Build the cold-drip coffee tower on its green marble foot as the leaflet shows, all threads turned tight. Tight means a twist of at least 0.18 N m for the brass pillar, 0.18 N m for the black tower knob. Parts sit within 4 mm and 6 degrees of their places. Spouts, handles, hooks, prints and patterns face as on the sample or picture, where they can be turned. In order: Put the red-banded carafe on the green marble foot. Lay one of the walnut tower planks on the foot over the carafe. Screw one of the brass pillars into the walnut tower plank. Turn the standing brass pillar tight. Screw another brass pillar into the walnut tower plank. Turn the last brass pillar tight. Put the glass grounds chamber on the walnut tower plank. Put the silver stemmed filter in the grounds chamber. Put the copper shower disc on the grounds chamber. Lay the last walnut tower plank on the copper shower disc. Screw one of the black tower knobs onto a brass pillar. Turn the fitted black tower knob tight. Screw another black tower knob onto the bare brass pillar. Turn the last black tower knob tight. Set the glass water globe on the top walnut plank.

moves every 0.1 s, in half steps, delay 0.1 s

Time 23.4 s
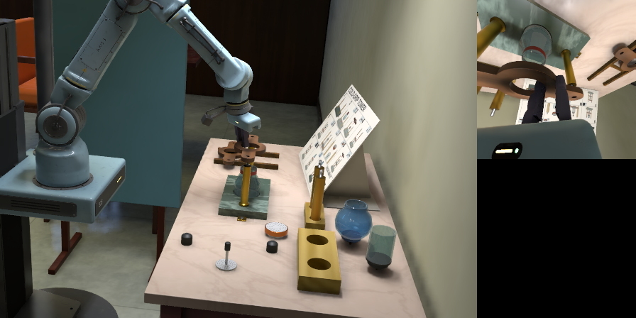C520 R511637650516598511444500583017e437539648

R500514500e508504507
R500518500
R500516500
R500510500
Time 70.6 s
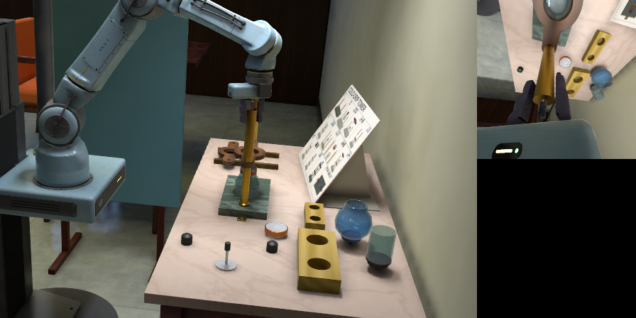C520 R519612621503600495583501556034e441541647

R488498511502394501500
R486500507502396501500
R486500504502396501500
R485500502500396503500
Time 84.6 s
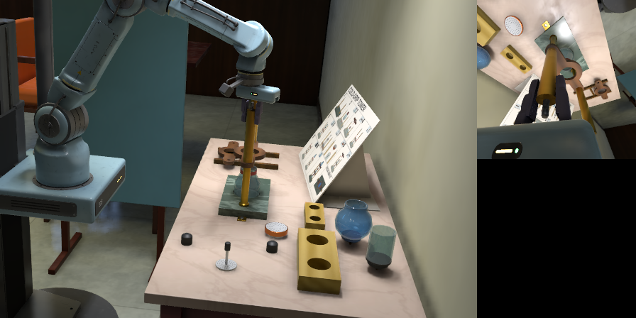C520 R513612621500600500415500553024e435539634

R509500508502602501500
R510502506502604501500
R512502505502606501500
R511502502502606501500e517508526
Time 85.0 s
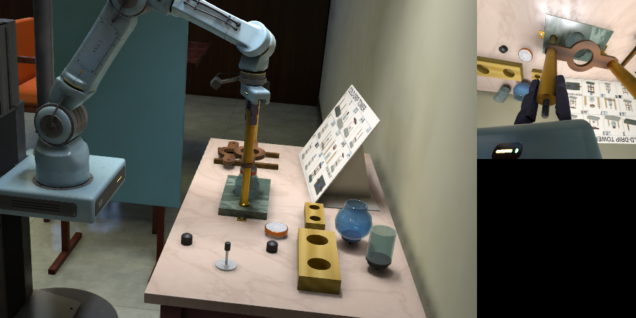C520 R514612623499600500477500597024e437540639

R513502501502606501500
R513502498500608500500
R512502495500612500500
R511502491500614500500
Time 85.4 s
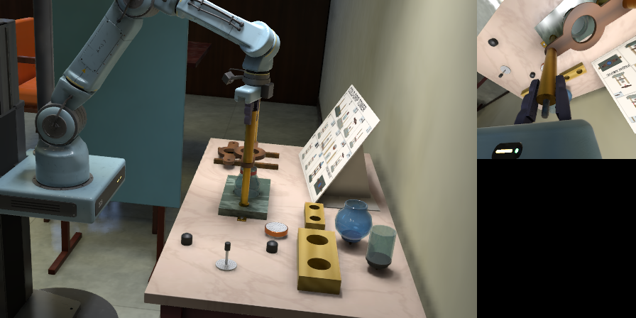C520 R517612622499600500563501577024e441542645

R509502489500612500500
R506502487500612500500
R503502487500612500500
R502502486500612500500
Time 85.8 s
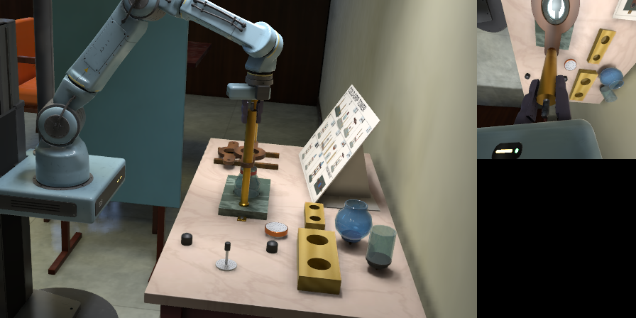C520 R518612620499600500599501515024e444543648

R499502486500616500500
R495502488500618500500
R492502488500620500500
R489502491500620500500
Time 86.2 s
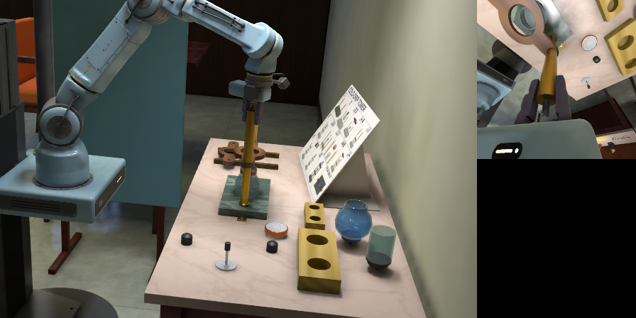C520 R518612618499600500575500434024e446545653

R488502492500618500500
R486502495500618500500e513514540
R486502498500618500500
R487504502502622501500
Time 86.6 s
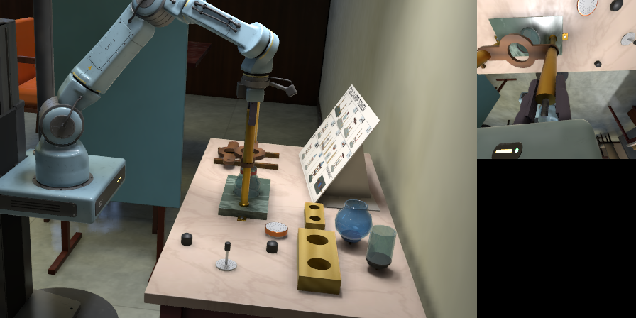C520 R515612616500600500487500401025e449548663

R490504505502594501500
R495502503500548500500
R499502502500516500500
hold
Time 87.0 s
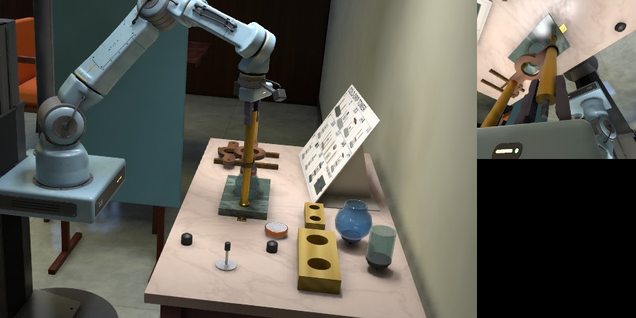C520 R514612617500600500448500415025e450550667

hold
R500502500500502500510
hold
hold
hold
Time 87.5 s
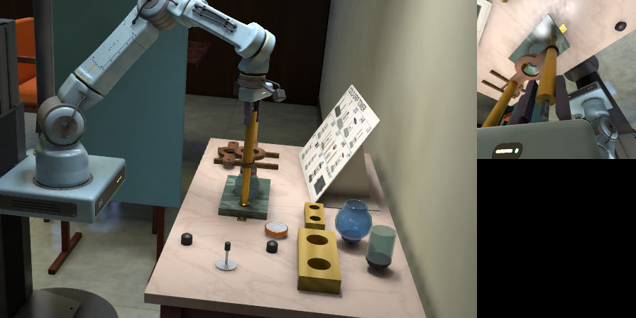C520 R514612617500600500447500415035e450550667

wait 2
R498498499
R497494497
R498484496
R500472497
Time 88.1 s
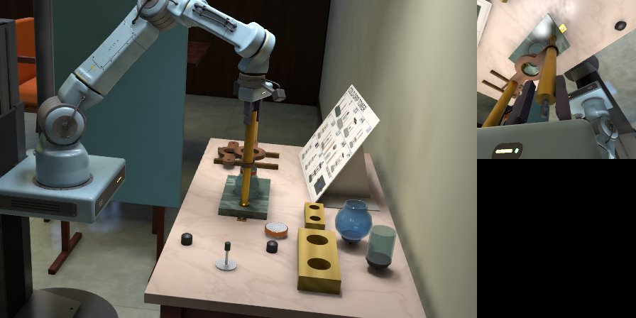C520 R513612617500600500447500415035e450550667

R498460499
R498452499
R500448500
R501454498
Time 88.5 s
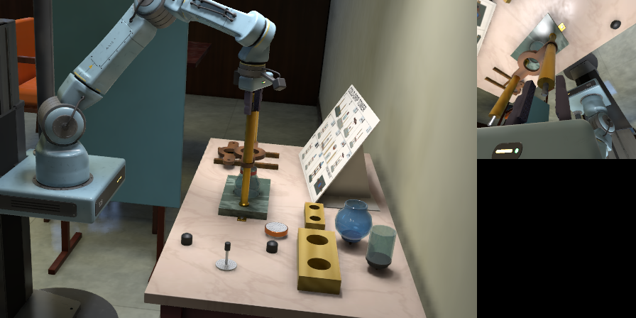C520 R513604616500600500447500415035e448548665

R505470491
R514492478500500500536
R530516460498498493500
R544536443496496486500
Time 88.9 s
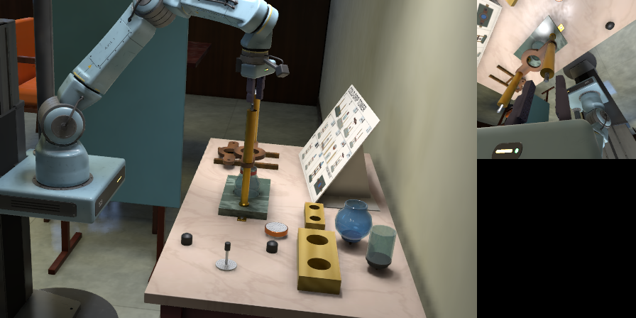C520 R515598613500600500447500415041e450549661

R552550431493494475500
R560558425489492464500
R562558424486490458500
R562558424484490457500
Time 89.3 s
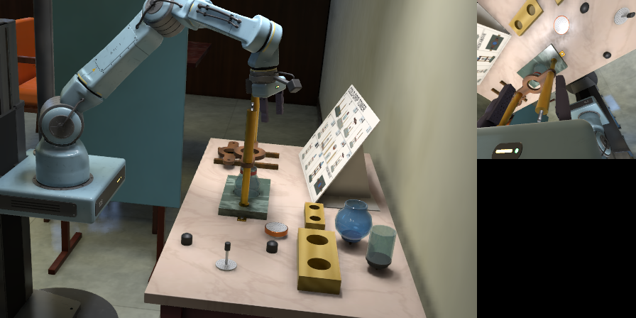C520 R525607600517598495451504413071e455553657

R562558426484490457500
R563558428484490457500
R563556428483492456500
R559554429483492456500
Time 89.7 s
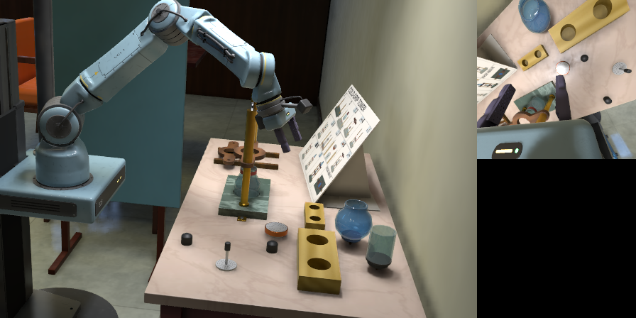C520 R539620584546588487460508409071e460557649

R554548435483494461500
R550542443485496466500
R549540450485496468500
R545536452485496471500
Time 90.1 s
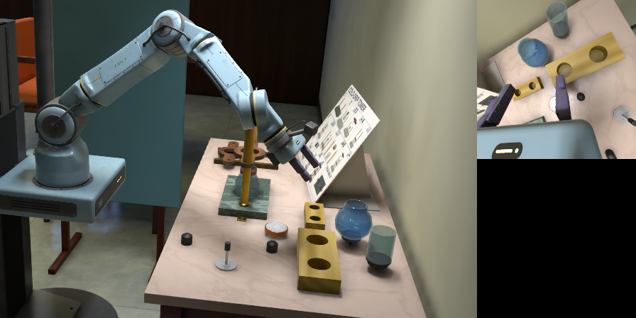C520 R551630570569569480466507406071e464562635

R544534456487496473500
R547536456485496471500e531558458
R558540449484496467500e541582459
R570546444484496467500
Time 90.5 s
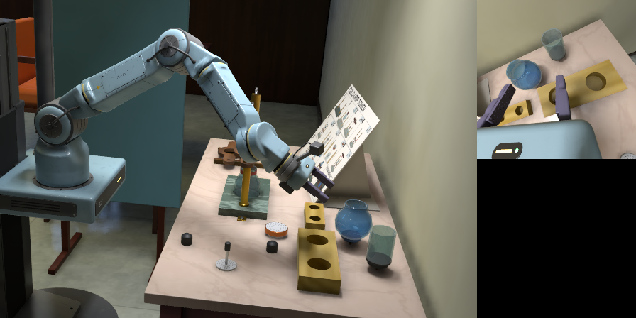C520 R562639559584549476471503404071e471577622

R575546451487498475500
R569536464492498485500
R552524477
R535514488498500496500
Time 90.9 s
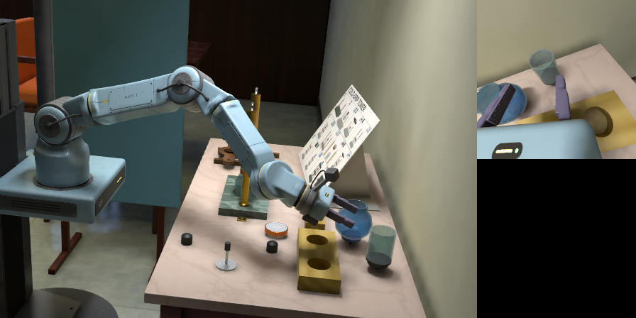C520 R575647550590534474472500404071e477594615

R521506494
R513504498
R507502498
R506500500
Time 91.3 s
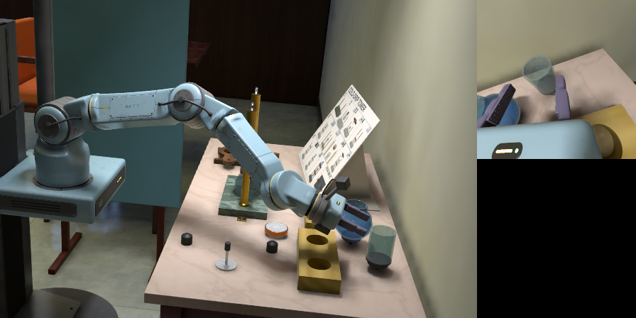C520 R580650547591532473472499404071e479601612

R503502500
hold
hold
hold
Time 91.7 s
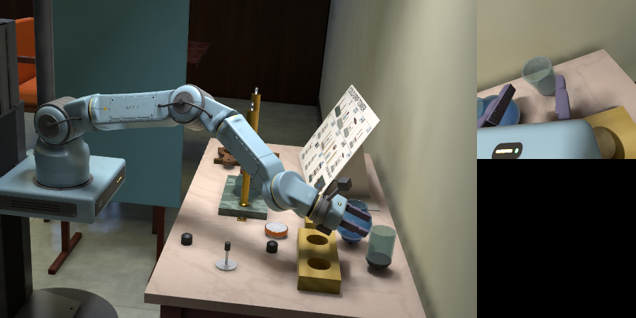C520 R581650547591532474472499404071e479602612

R513504498
R525510495502498501500
R535518493
R539516492
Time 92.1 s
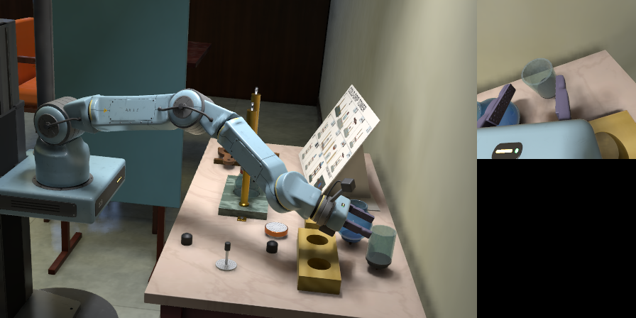C520 R584651547591533474473500404071e479606610

R537516498
R525510498
R511502502
hold
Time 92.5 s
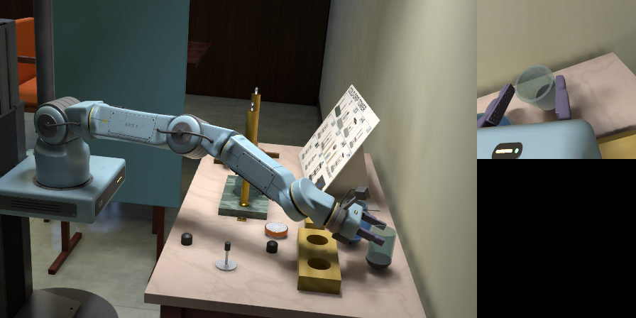C520 R591654546591533475473500404071e479620604

hold
R500500500500500500491
R503500500
hold
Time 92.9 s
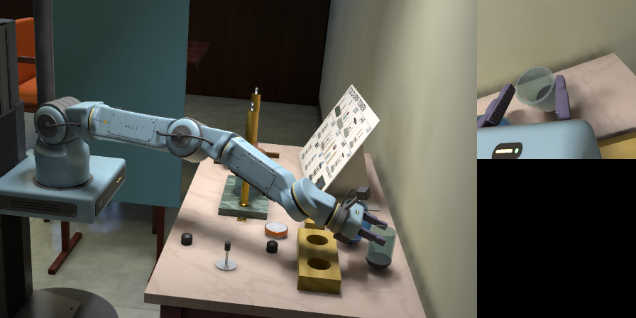C520 R592654546591533474473500404067e479621604

hold
hold
R500502500500500500484
hold
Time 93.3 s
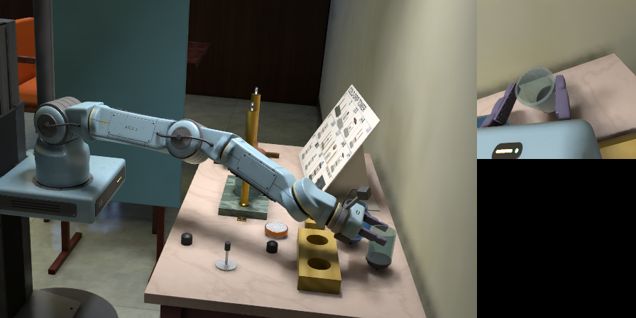C520 R592654546591533474473500404062e479622604

hold
hold
hold
hold
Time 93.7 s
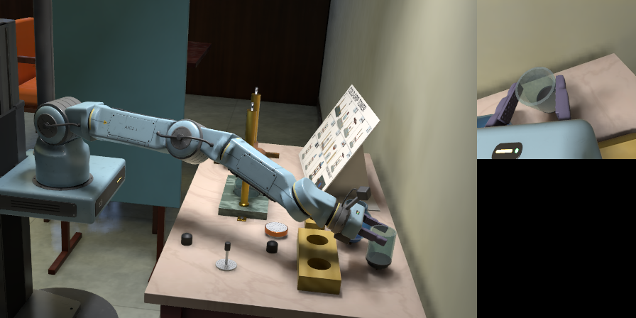C520 R592654546591533474473500404056e479622604

hold
hold
R493490502
R488476505
R481454510499496502500
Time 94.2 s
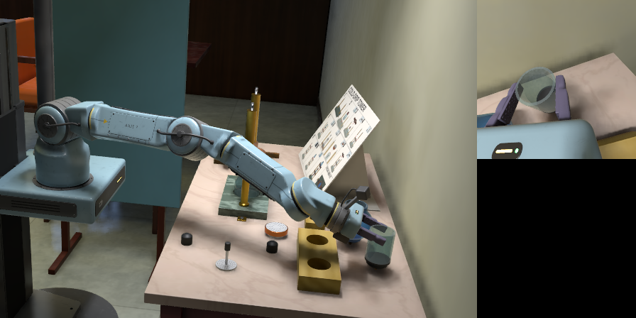C520 R591653546591533474473500404056e479620604

R471440515500494503500
R460420524502490501500
R456410536502488501500
R452406543500484503500e471386539
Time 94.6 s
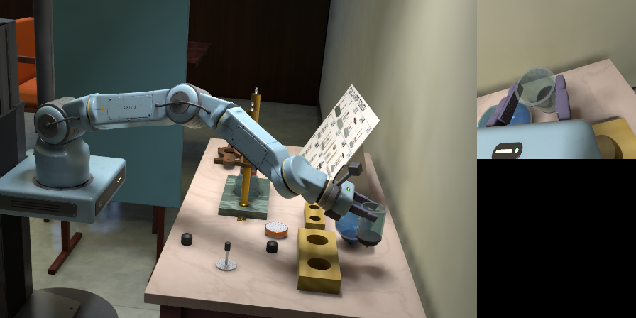C520 R584639551592534480479499402056e477600609

R452410551500482503500
R453414557502480501500
R452414561502480501500
R452416567500480500500
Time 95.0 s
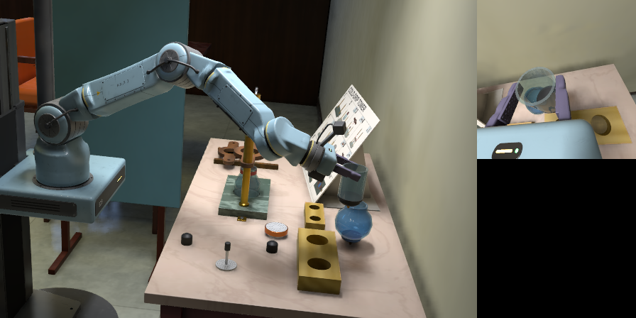C520 R572618564593535494494500400056e467572618

R452420573498480499500
R451426574500480497500
R450428578501480498500
R449434580501482498500
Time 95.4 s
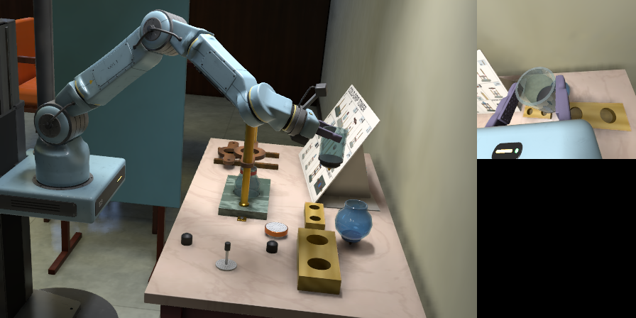C520 R563603578594534506506499400056e459559623

R446438583500486497500
R446446586500492497500
R445452587501496498500
R442460590
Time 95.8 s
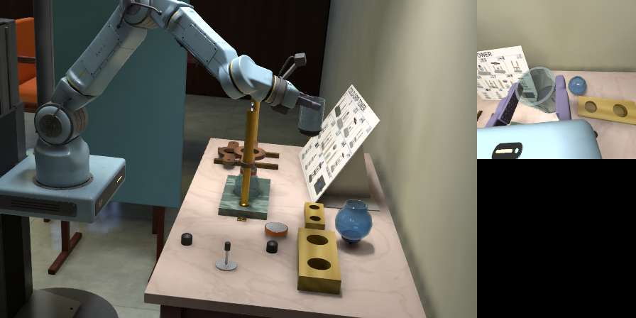C520 R552591596594532514515499401056e445545632

R438468592500498500500
R437482591
R437498591
R436520588
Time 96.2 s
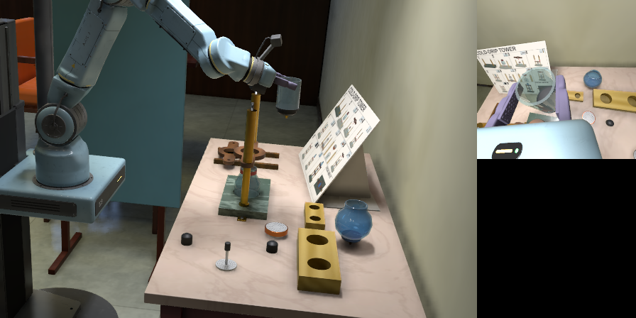C520 R537586618594532515516499401056e424533643

R437540581
R442564563
R451580547
R463590527
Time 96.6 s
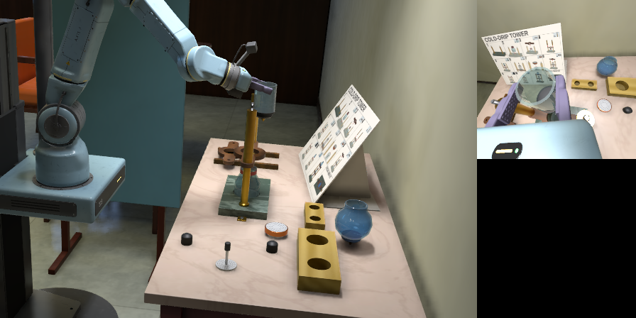C520 R526596631594532515516499401056e417530646

R475586513
R486566504
R494544500
R498526499
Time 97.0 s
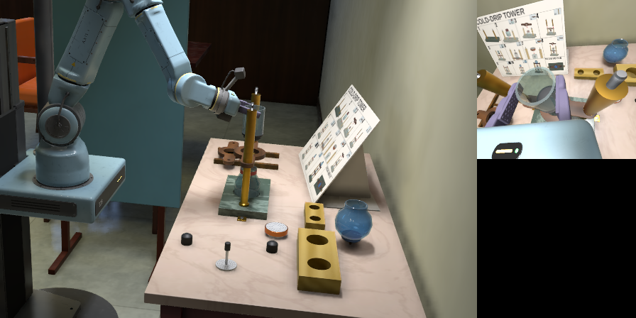C520 R521612634594532515516499401056e424533648

R500514500
R500508500
hold
R500502500
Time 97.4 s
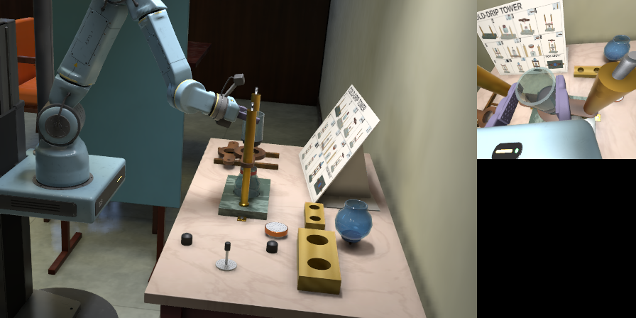C520 R521615634593532515516499401056e428534648

R500502500
hold
hold
hold
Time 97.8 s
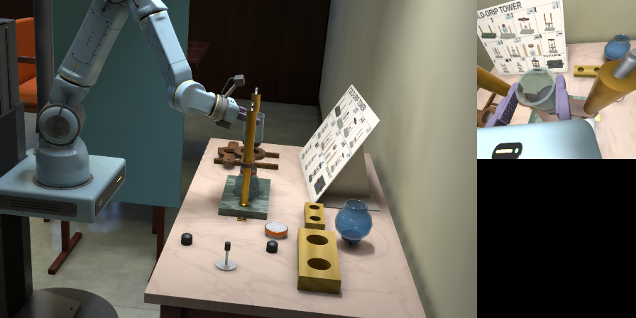C520 R521616634593532515516499401056e428534648

R497506500
R496514499500500503500
R497516500
R500516500
R500516500
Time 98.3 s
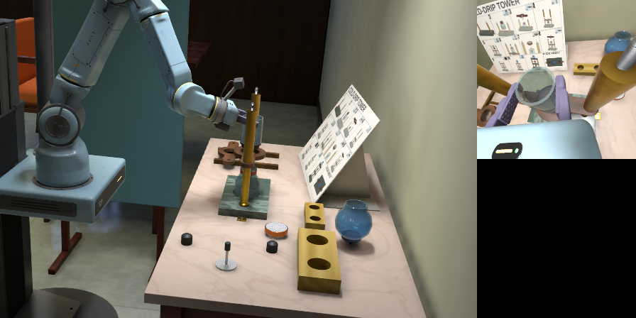C520 R520618634593534515516499401056e430535648

R500518500
R500520500
R500520500
R498510499
